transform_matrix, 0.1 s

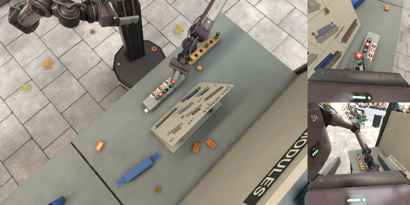R 306 -103 1369, 3 95 -32, 99 2 16, 110. L 511 21 961, 44 -57 -69, -80 -61 0, 19. Base. Camera 808 -241 1976, -23 11 -97, 43 90 0
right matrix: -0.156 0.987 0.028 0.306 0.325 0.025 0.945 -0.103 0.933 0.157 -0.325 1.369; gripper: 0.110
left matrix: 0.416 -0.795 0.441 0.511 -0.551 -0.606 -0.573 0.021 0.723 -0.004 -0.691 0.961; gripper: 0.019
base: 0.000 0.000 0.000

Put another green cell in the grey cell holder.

right matrix: -0.156 0.987 0.027 0.306 0.326 0.026 0.945 -0.104 0.932 0.156 -0.326 1.369
left matrix: 0.372 -0.841 0.392 0.511 -0.584 -0.541 -0.605 -0.007 0.721 -0.004 -0.693 0.953; gripper: 0.000
